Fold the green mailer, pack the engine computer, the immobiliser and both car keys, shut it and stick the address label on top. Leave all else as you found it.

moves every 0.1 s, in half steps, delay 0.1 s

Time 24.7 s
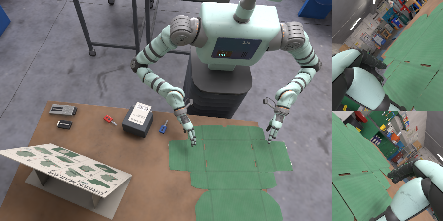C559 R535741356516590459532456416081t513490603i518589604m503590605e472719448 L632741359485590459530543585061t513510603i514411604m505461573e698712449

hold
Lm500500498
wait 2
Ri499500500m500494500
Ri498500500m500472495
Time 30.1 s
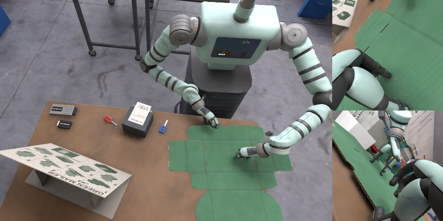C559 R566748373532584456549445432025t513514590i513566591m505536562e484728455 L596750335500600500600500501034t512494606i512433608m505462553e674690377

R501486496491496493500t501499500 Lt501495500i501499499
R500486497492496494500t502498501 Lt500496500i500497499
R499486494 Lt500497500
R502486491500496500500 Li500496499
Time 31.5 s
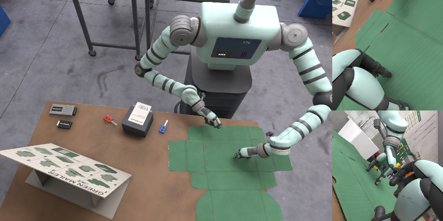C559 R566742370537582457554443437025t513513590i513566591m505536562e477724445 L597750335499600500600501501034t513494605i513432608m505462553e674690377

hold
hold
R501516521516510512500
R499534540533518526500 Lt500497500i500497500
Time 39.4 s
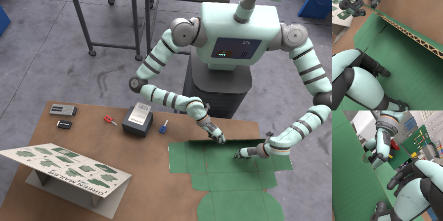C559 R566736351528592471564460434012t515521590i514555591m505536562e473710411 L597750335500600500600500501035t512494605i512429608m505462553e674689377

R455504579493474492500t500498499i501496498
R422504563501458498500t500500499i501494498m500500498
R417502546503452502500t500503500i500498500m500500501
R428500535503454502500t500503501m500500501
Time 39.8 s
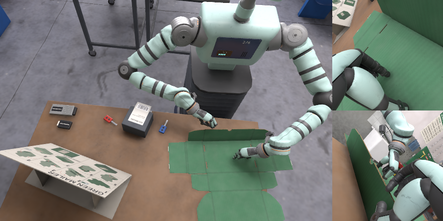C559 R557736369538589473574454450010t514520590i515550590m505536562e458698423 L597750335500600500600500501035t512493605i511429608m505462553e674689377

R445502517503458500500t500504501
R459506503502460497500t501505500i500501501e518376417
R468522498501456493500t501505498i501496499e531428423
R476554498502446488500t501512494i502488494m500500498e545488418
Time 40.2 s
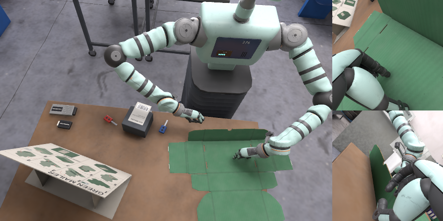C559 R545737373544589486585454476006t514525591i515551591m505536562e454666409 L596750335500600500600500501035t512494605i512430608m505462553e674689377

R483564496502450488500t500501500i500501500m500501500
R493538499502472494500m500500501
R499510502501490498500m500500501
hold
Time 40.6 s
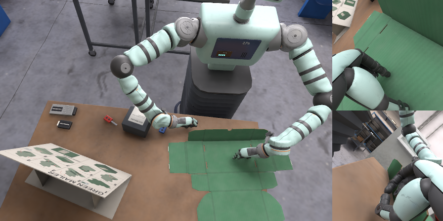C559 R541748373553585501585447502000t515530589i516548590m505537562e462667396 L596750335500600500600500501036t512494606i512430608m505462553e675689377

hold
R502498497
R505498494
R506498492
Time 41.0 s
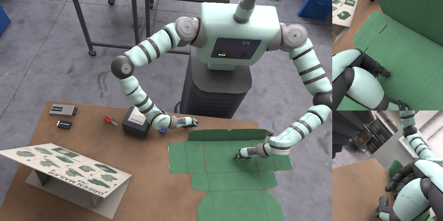C559 R541748373553585502585447503004t515528590i515551591m505536562e462667396 L596750335500600500600500501035t512494605i512430608m505462553e675689377

R505500491
R505500491
R503498490
R493492474500504503500
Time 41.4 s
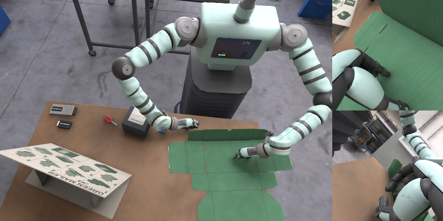C559 R542748371553585502585447503004t515528590i515551591m505536562e463667395 L596750335500600500600500501035t512494605i512430608m505462553e675689377

R482488455501508506500
R485488442499508507500
R497490433499510507500
R512492430502508507500
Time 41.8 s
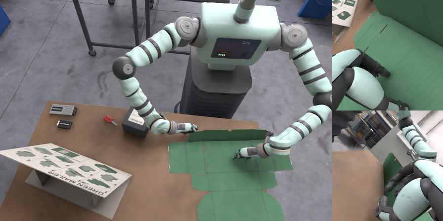C559 R539747363550587500587450500004t515528590i515551591m505536562e464665393 L596750335500600500600500501035t512494605i511430608m505462553e675689377

R527496434502504507500
R539500444502502507500
R549500455503500505500
R556500468505500504500
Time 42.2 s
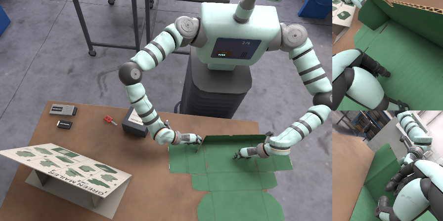C559 R544746349546589499589454496003t515528590i515551591m505536562e472665385 L596750335500600500600500501035t512494605i512430608m505462553e675689377

R562502480503500505500
R564504497503500505500
R561504510502498504500i499500501e536500478
R555506521502498504500
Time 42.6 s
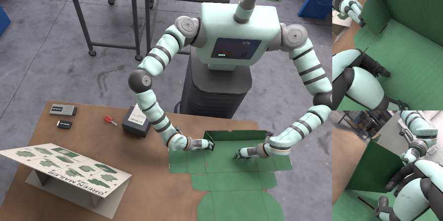C559 R557747344543590503590457495003t515528590i515551591m505536562e481666378 L597750335500600500600500501035t512494605i512429608m505462553e675689377

R546510529503500502500
R535512533502500501500
R527512534
R516510528
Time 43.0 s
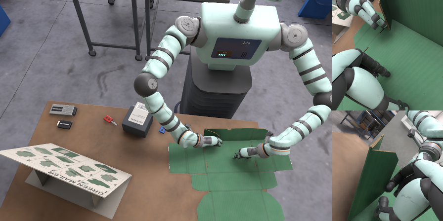C559 R567749350541591505591459495004t515527590i515551592m505536562e485668376 L597750335500600500600500501035t512494605i512429608m505462553e674689377

R506502515
R482478481
R456452447498500499500i500500499
R432436448497502498500
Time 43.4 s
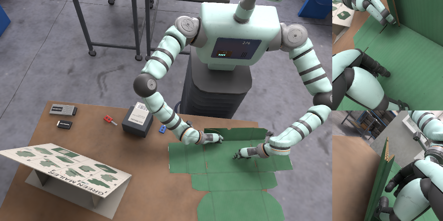C559 R567749352541591505591459495004t515527590i515551592m505536562e484668376 L597750335500600500600500501035t512494605i512429608m505462553e675689377

R415434468497502495500
R421434493495502493500
R438440510495502496500
R466464511
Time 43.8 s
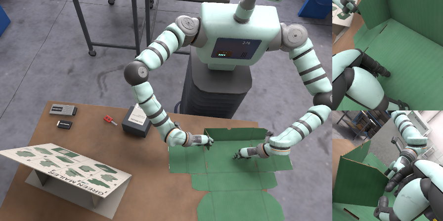C559 R551735345544590501590456495004t515527590i515551591m505536562e475656382 L597750335500600500600500501035t512494605i512429608m505462553e675689377

hold
hold
hold
hold
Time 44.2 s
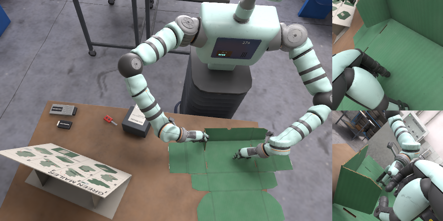C559 R546730346545589500589455495004t515527590i515551591m505536562e472653385 L597750335500600500600500501035t512494605i511429608m505462553e675689377

R496500466500512510500t500497500i500503500
R489506430499522520500t499491501i499509500
R487512418501520524500t498486500i498514500
R481518418501514524500t499489500
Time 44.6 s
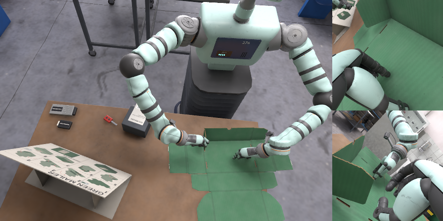C559 R545731339538592496592462488008t515525591i515554591m505536562e474651383 L597750335500600500600500501035t512494605i511429608m505462553e675689377

R475526419503508525500
R473534422503504525500
R478542428503504525500t500499500
R488548439502504522500
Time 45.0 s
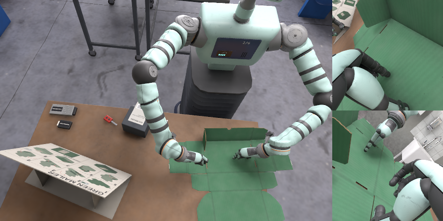C559 R539737321521598497596479482024t514514591i513565591m505536562e487652375 L597750335500600500600500501035t512494605i512429608m505462553e675689377

R502560450502504514500
R510566462
R509542479
R505514494
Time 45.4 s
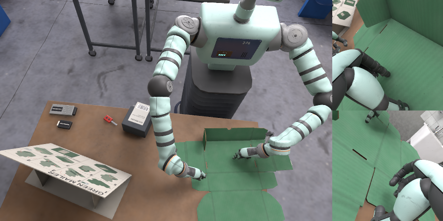C559 R538750310511599499597489479025t514514591i513566591m505536562e500665369 L597750335500600500600500501035t512494605i512429608m505462553e675689377

R503502500497500500500
hold
hold
hold
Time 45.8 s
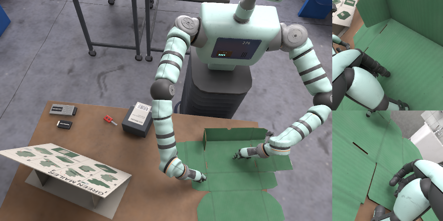C559 R539752309511599498597489479025t514514591i513566591m505536562e501667369 L597750335500600500600500501035t512494605i512429608m505462553e675689377

hold
hold
R499500502
hold
R500498500
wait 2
R500506500
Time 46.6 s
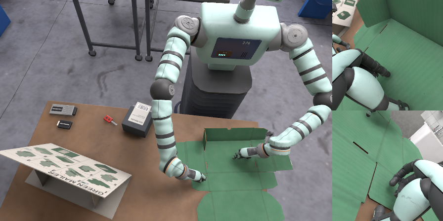C559 R539752310511599498597489479025t514514591i513566591m505536562e501667369 L597750335500600500600500501035t512494605i512429608m505462553e675689377

R501514498
R503514500
R504510501
R510506500
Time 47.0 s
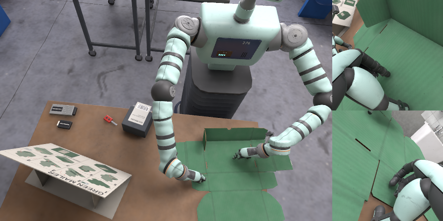C559 R539754309511599498597489479025t514514590i513566591m505536562e502669369 L597750335500600500600500501035t512494605i512429608m505462553e675689377

R517506501
R522506502500500500500
R522506502
R514506501t500499501
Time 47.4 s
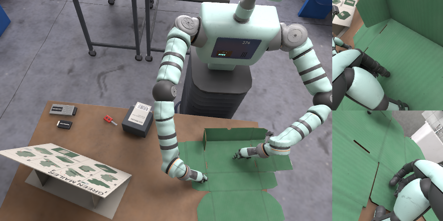C559 R541754309510599498597490479025t513514590i513566591m505536562e503669369 L597750335500600500600500501035t512494605i511429608m505462553e674689377

R512506502501500496500
R509504502498500486500
R507502501496500473500
R504500501495500465500t501502500
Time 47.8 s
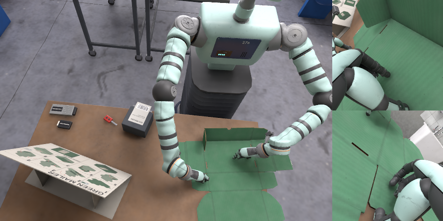C559 R542754310513599497597486479027t512511591i513566591m505536562e502670369 L596750335500600500600500501036t512494605i511430608m505462553e674689377

R506500502492500463500t501503500
R506500502493500467500
R506500502494500472500t502504499
R507498501496500473500
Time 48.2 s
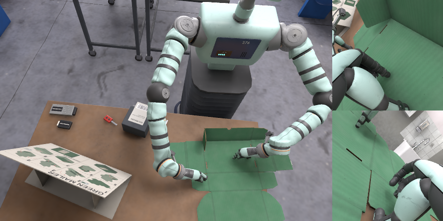C559 R542752309536593492591463480027t512511591i513566591m505536562e497678372 L596750335500600500600500501036t512494605i511430608m505462553e675690377

R509498502494498475500t502505499
R510500503497500482500t502505499
Rt502505499
Rt503505499
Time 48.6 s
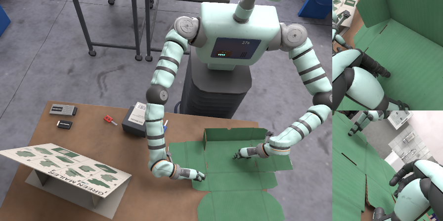C559 R542750309549587489585450482027t513511591i513566591m505536562e496683374 L596750335500600500600500501036t512494605i511430608m505462553e675689377

Rt503506498
hold
R513500503499498492500
R513496503498498486500
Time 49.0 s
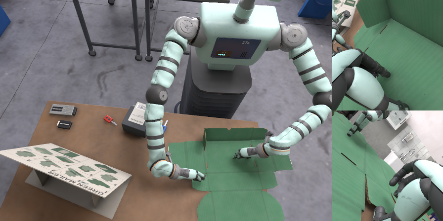C559 R541750309549586489584449482025t513513590i513566591m505536562e496683374 L596750335500600500600501501036t512495605i511430608m505462553e675689377

R513494503498500486500
R513494503t503504499
R516494503502500504500
R519492502504500511500
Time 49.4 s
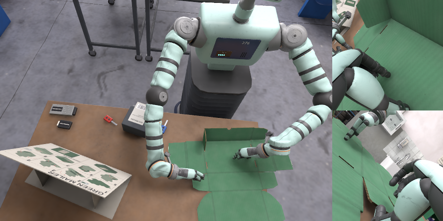C559 R541749309554583488582445483024t513514590i513566591m505536562e497685375 L596750335499600500600501501036t512495605i512430608m505462553e675690377

R517490501501500498500t502503500
R514488501495500483500
R513488503497500485500
R515488504t502503500
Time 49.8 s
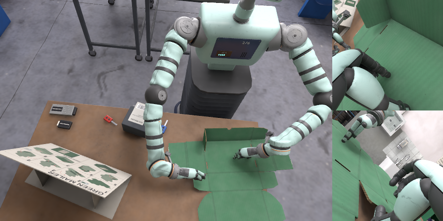C559 R542747309556582488580443484025t513514590i513566591m505536562e495683374 L596750335499600500600501501036t513495605i512431608m505462553e675690377

R516488503
R517488501
R519486502502500501500t503503500
R522486502502498504500
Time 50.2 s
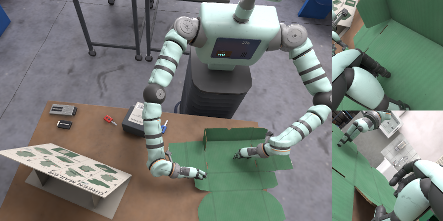C559 R543744309557582488580442484025t513514590i513566591m505536562e494681375 L596750335499600500600501501036t513495605i512431608m505462553e675690377

R519492502
hold
Rt503502500
hold
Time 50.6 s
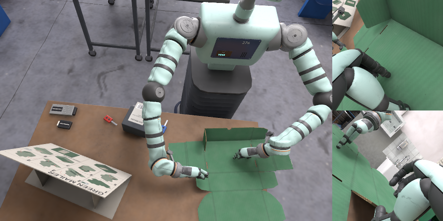C559 R544742309555583489581444484025t513514590i513566591m505536562e493678374 L596750335499600500600501501036t513495605i512431608m505462553e675690377

R513500503500500500500
R527488501501496506500
R540478501504494511500t504502501
R552476503503496512500
R559480503503498512500t503501501
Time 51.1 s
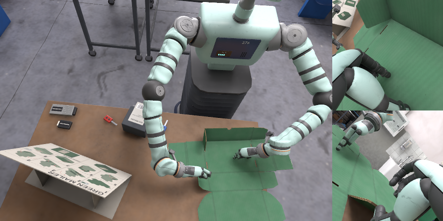C559 R547739309551585491584448485024t514514590i513566591m505536562e493674373 L596750335499600500600501501036t512496605i512431608m505462553e675690377

R563492504504498514500
R566504504503500515500
R564518503502504517500t502495502
R560520499503508515500t501497501
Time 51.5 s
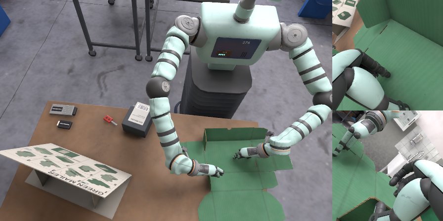C559 R559736310541591493590458485022t516516590i513566591m505536562e498666370 L597750335499600500600501501036t512495605i511430608m505462553e675690377

R556526501503508515500t500498501
R550528502503508515500t499498500
R540530501502508514500
R530530501501506511500t498499500
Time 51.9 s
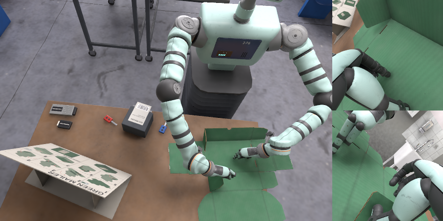C559 R571742310529595494593470479026t516513591i513566591m505536562e507666367 L597750335499600500600501501036t513495605i512430608m505462553e675689377

R521530499502504510500t498500500
R516526500502502507500
R510520500501502506500t499501499
R506514499
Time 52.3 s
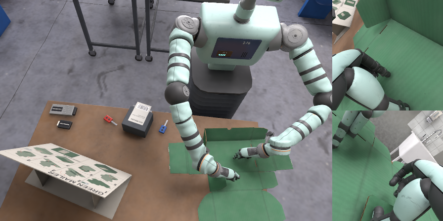C559 R576749310522597495594477476026t514512591i513566591m505536562e515669366 L597750335499600500600501501036t513494605i512430608m505462553e675689377

R503508500500502503500
hold
R500500500500500500500t501500500
hold
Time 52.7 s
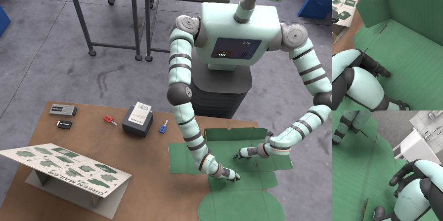C559 R576751310520598494595479475026t514513590i513566591m505536562e516669366 L597750335500600500600501501036t513494605i512430608m505462553e675689377

R497496500t502500500 L502518504
R494482501498498496500 L502494504
R486462502499498492500 L503460505
R468444502497494488500t501501500 L509408507500496500500t500511499i501488497m500501509
R445430507497490485500 L526376518499492502500
